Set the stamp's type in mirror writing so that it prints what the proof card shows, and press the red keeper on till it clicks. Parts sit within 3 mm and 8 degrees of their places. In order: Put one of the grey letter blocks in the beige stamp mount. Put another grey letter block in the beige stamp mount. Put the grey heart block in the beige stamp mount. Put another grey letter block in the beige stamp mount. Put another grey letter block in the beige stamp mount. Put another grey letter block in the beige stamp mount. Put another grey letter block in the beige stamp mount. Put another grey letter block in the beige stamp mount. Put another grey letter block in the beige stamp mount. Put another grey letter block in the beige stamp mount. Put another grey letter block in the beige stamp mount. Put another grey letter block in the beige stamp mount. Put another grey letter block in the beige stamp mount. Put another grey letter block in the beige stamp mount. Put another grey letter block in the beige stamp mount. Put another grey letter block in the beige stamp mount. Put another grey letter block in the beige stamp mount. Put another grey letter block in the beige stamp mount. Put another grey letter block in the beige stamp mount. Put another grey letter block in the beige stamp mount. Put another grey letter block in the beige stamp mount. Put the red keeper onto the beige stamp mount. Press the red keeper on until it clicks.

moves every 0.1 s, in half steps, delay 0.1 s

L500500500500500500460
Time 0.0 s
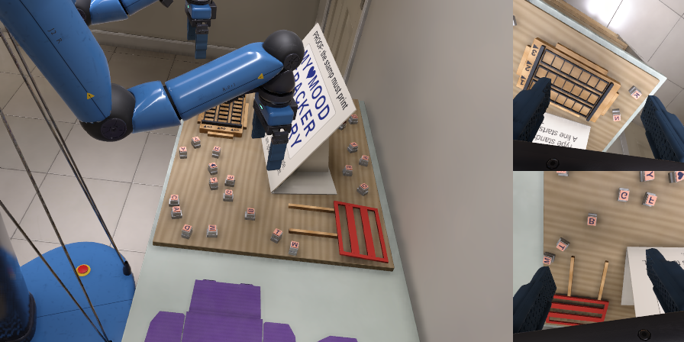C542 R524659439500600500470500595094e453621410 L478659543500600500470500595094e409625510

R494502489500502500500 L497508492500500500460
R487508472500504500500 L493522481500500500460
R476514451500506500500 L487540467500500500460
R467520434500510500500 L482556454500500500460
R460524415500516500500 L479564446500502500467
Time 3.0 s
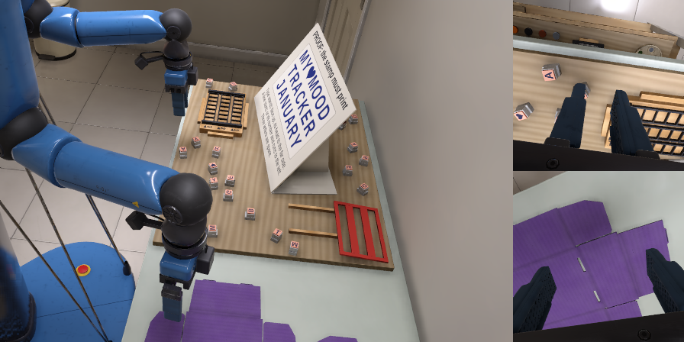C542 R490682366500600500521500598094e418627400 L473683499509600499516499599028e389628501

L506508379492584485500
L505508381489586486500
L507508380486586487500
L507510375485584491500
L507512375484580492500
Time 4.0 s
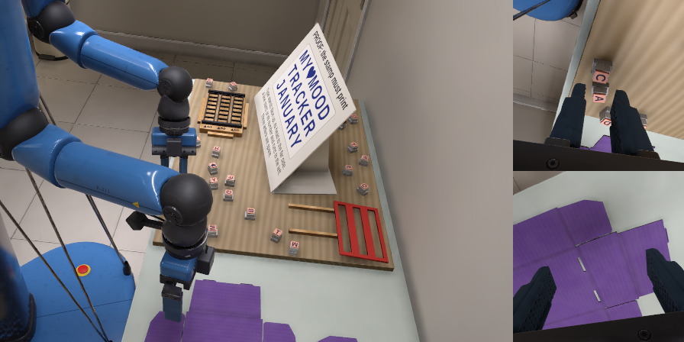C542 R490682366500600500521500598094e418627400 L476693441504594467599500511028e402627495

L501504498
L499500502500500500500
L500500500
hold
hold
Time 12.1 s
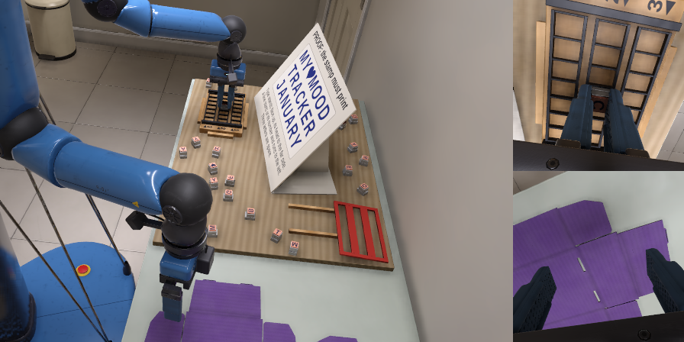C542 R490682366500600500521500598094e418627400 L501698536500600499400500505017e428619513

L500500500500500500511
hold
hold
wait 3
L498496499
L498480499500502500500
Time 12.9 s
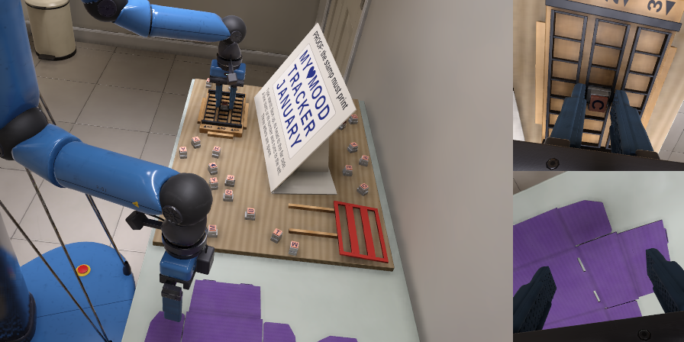C542 R490682366500600500521500598094e418627400 L501699536500600499400500505028e427619513

L496464494500508500500
L485456471500520500500
L473458445500534500500
L458472419500554500500
L451486402500570500500
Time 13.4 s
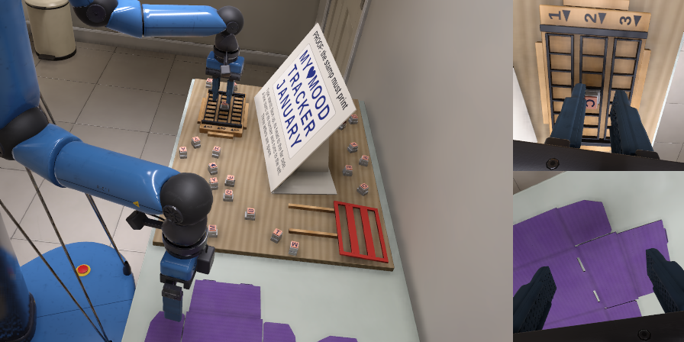C542 R490682366500600500521500598094e418627400 L497690529500600499402500520028e421622509

L448496399500576500500
L449500401499580502500
L449504401499580502500
L450508399500576500500
L454518410500566500500
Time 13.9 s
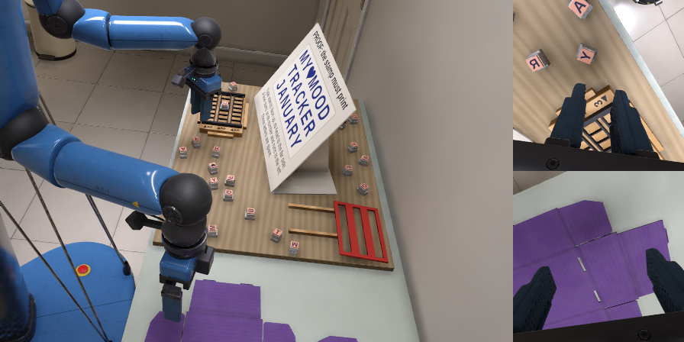C542 R490682366500600500521500598094e418627400 L484688502499600500439500579028e404626501

L461526427500550500500
L474534451498534499500
L488536474497522501500
L496522489
L499506497
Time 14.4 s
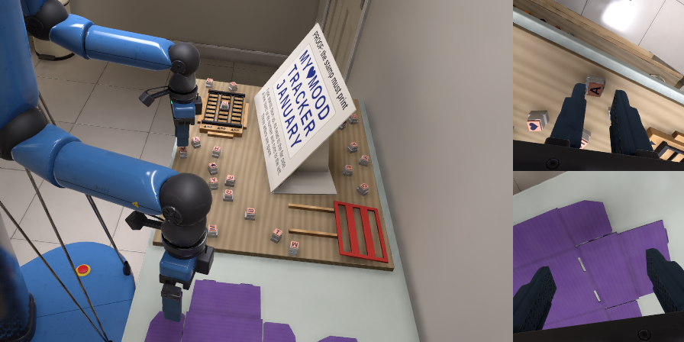C542 R490682366500600500521500598094e418627400 L475695485500600501478499598028e397627499

hold
hold
L501520498
L501538498501500498500
L500534500
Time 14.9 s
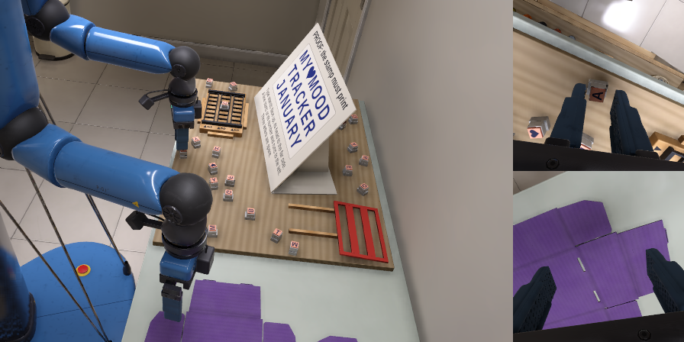C542 R490682366500600500521500598094e418627400 L475698485499600500479500598028e398627499

L502520501500500500472
L500508500
L500502500
hold
hold
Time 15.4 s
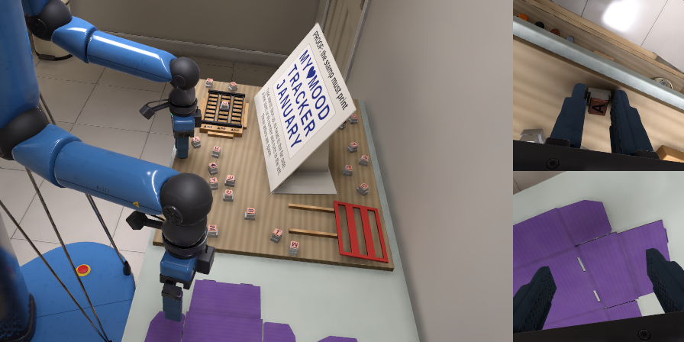C542 R490682366500600500521500598094e418627400 L475703485500600500479500598025e399627499

hold
L500496500
L500480500
L501462503500498500500
L508448517500486500500
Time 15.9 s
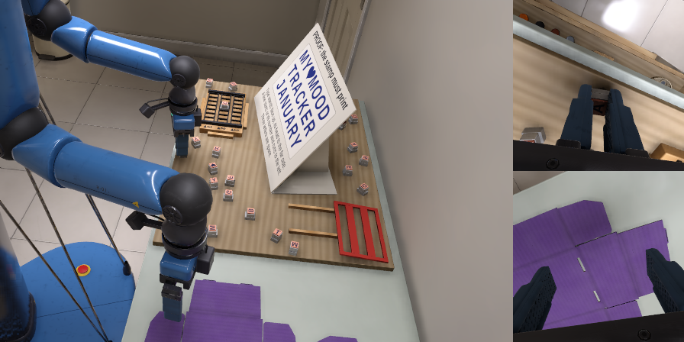C542 R490682366500600500521500598094e418627400 L475701485500600500479500598017e398627499

L517442534500472500500
L534456560500450500500
L547478579500432500500
L548492586500424500500
L547496584502422501500
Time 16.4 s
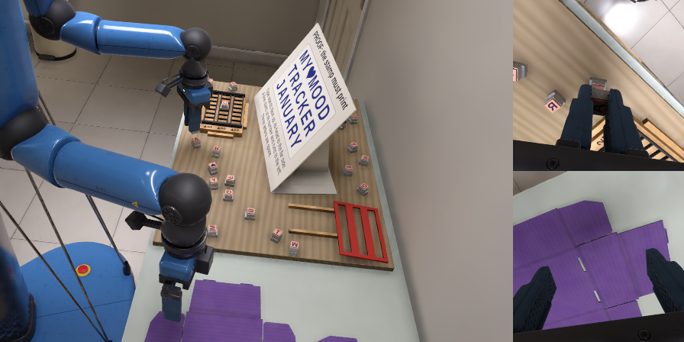C542 R490682366500600500521500598094e418627400 L482690497500600500445500583017e403627500

L548498582502420501500
L548500582500424500500
L544502580501432498500
L541504574503444499500
L531508556503460499500
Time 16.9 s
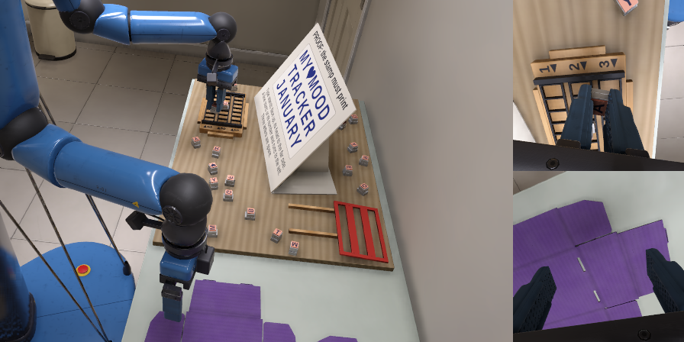C542 R490682366500600500521500598094e418627400 L495689520500600499403500525017e417623506

L522510539500476500500
L510506520500490500500
hold
hold
hold
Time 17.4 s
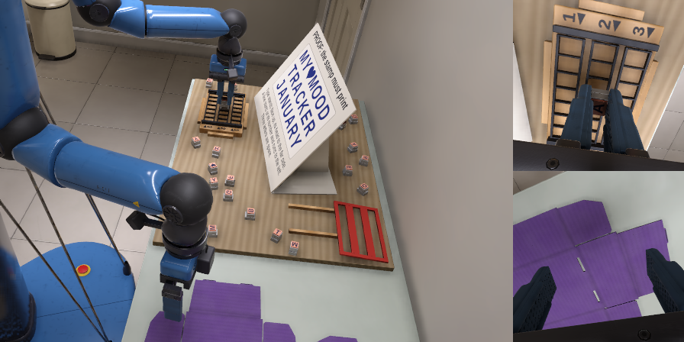C542 R490682366500600500521500598094e418627400 L500691530499600500400499504017e424620510

hold
hold
L502512501
L502524501
L500526500
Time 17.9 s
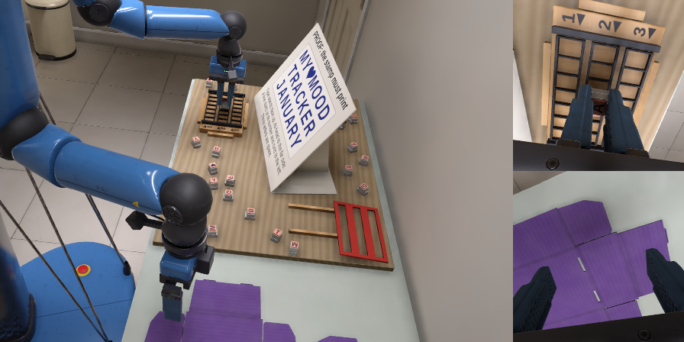C542 R490682366500600500521500598094e418627400 L500693530499600500400499504017e424620510

L500522500
L500518500
L500514500
L500508500
hold
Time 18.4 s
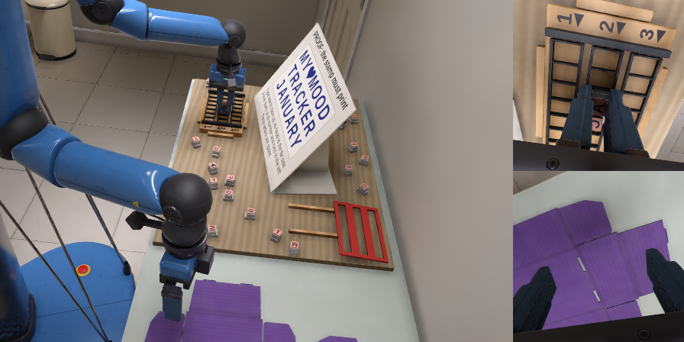C542 R490682366500600500521500598094e418627400 L501699530500600500400500504017e426620510

hold
L500500500500500500511
hold
hold
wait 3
L498490499
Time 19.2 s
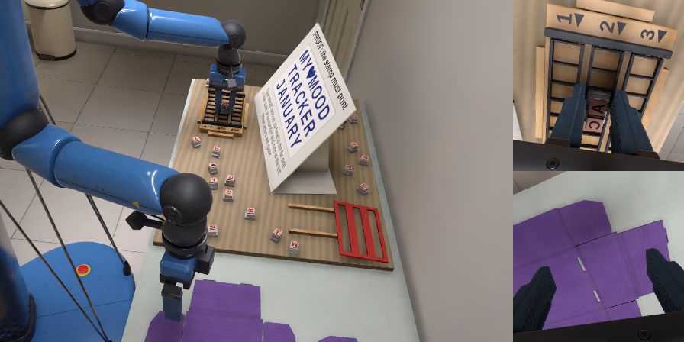C542 R490682366500600500521500598094e418627400 L501699530500600500400500504028e426619510

L499472497
L498458481500508500500
L496456456500522500500
L494464427500536500500
L492478399500550500500
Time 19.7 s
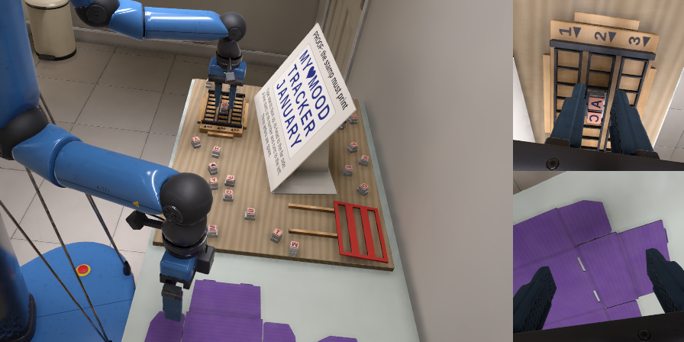C542 R490682366500600500521500598094e418627400 L500691525500600500401500512028e423621508

L491490386500560500500
L491498381500566500500
L493502382500568500500
L492504384499566502500
L493512393497556501500
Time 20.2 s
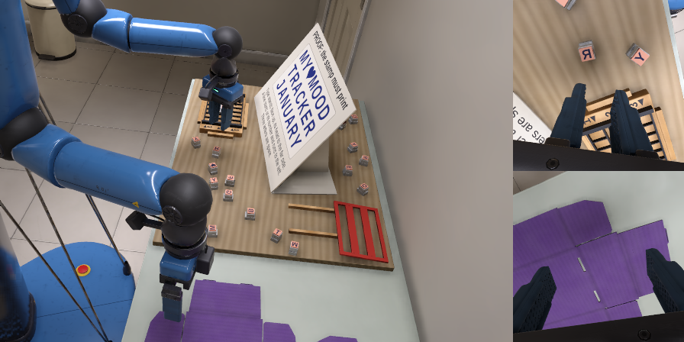C542 R490682366500600500521500598094e418627400 L498688494500600501423500564028e418623499

L492522408498544499500
L495530434498532499500
L498534462498522499500
L500528482500512500500
hold
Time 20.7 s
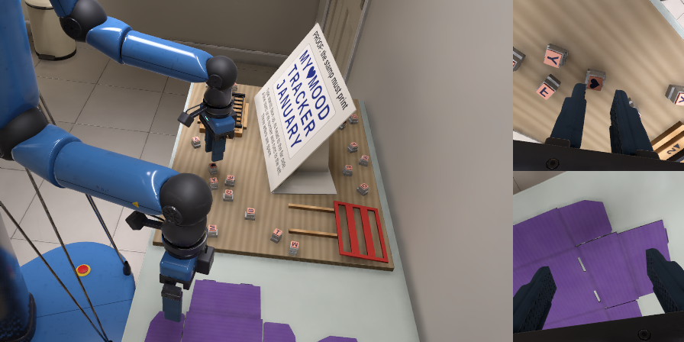C542 R490682366500600500521500598094e418627400 L497694473500600500454500589028e420622493

L500502500
hold
hold
L500520500
L502536501497502501500
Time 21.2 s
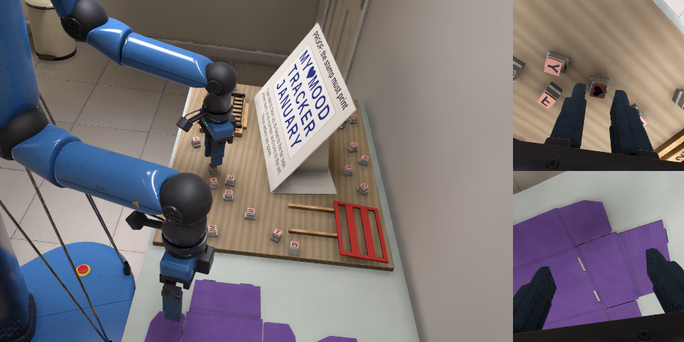C542 R490682366500600500521500598094e418627400 L497696472500600501455500589028e421622492

L502532501
L500520500500502500472
L498510499
hold
hold
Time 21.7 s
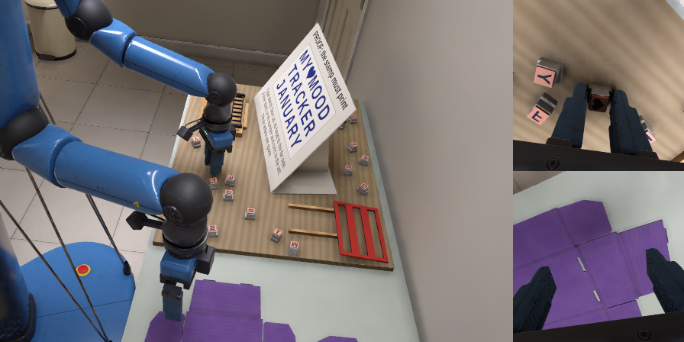C542 R490682366500600500521500598094e418627400 L497703472500600500457500590019e423621492

L500496500
L500480500
L500462504500498500500
L504448520500490500500
L509442542500478500500
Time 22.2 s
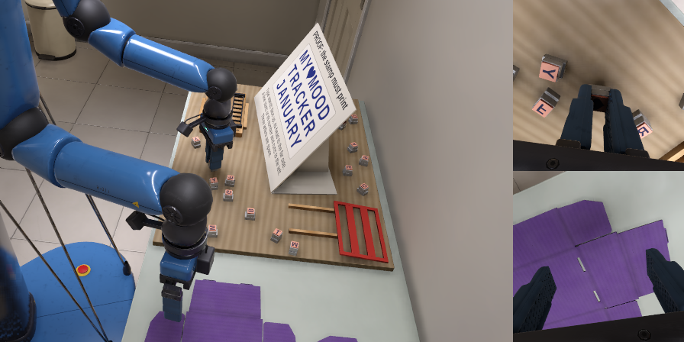C542 R490682366500600500521500598094e418627400 L497699472500600500456500590017e422621492

L516456576500460500500
L524478604500446500500
L527492616500436500500
L528498619502428501500
L528500619502428501500
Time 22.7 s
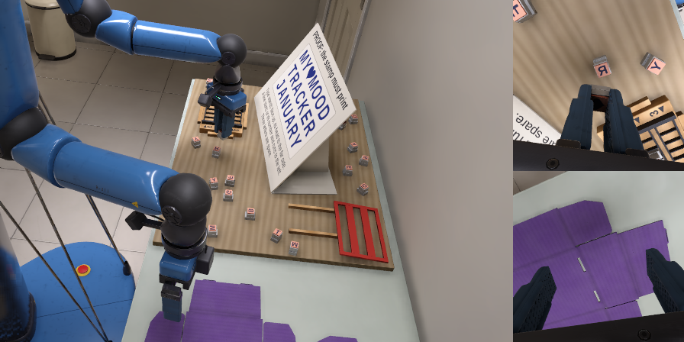C542 R490682366500600500521500598094e418627400 L502689494500600499424501564017e422622499

L528500615502432501500
L524500604501444498500
L520502589501458498500
L513508566502472501500
L510512544502484501500
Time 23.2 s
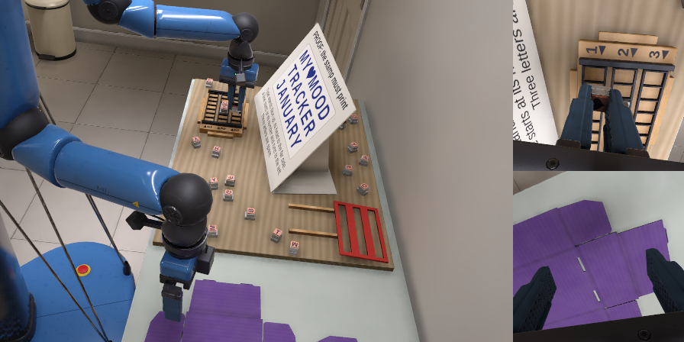C542 R490682366500600500521500598094e418627400 L509690524500600499401500512017e431617509

L505508522501492498500
L502500505501498498500
hold
hold
L500500500
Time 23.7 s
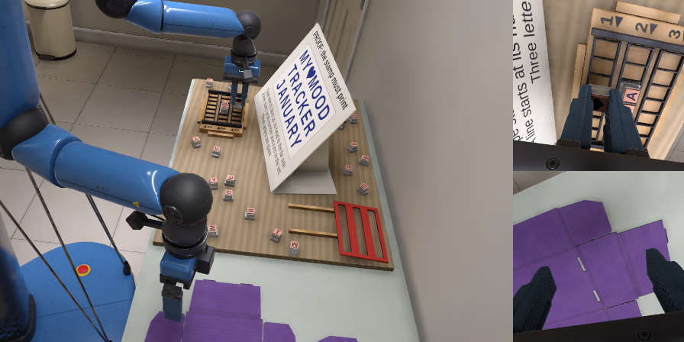C542 R490682366500600500521500598094e418627400 L510691530500600500400500504017e434615512

hold
L500506500
L500516500
L500524500
L500524500
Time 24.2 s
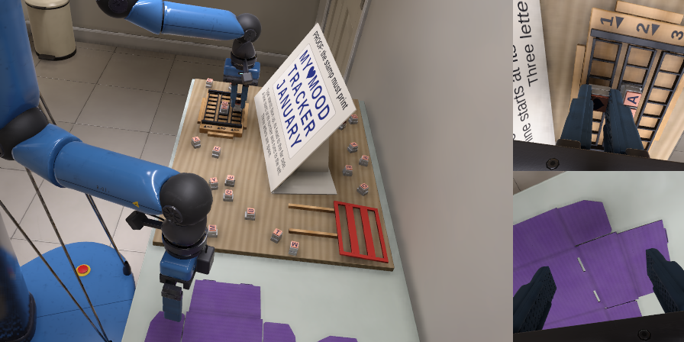C542 R490682366500600500521500598094e418627400 L510694530500600500400500504017e435615512

L498520499
L498516499
L500512500
hold
hold
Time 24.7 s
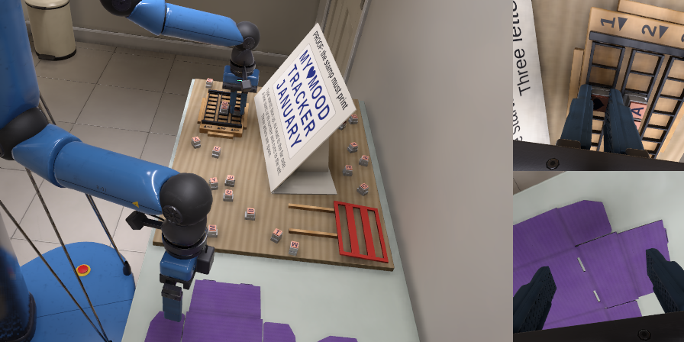C542 R490682366500600500521500598094e418627400 L510699530500600500400500504017e436614512

L500500500500500500511
hold
hold
hold
L500496500
L500478500500504500500
